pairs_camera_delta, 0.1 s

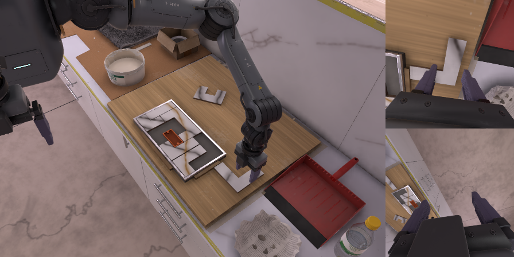R -334 31 622, 0 66 75, -92 30 -26, 94. L 180 145 1075, -1 66 75, 60 60 -52, 54. Base. Camera 975, 0 -66 -76

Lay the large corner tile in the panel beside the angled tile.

R: position x=+0 y=+0 z=+1 rotation rx=+0.1 ry=+0.0 rz=+0.0 | L: position x=+5 y=+7 z=+4 rotation rx=+0.4 ry=+0.2 rz=-0.2 | base forward=+0 left=+0 turn_left=+0.0
